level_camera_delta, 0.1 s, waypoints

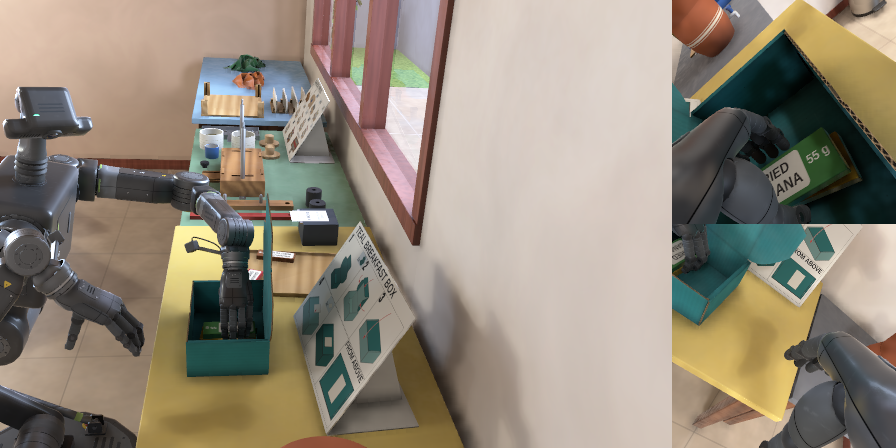R -367 730 987, 0 100 0, 99 0 14, 96, tips 15 -12 123, 21 106 124, 4 106 125, -13 107 122, -28 104 102. L -187 889 1291, 0 100 0, -14 0 99, 60, tips 15 -9 125, 21 -84 126, 4 -84 125, -13 -84 121, -28 -86 109. Base. Camera 925, 3 42 91, 100 -7 0

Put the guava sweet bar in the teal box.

R500500501500500500500 L490450530503481497501t500499500i500500500m500499500r500500500l500500500 B500500500
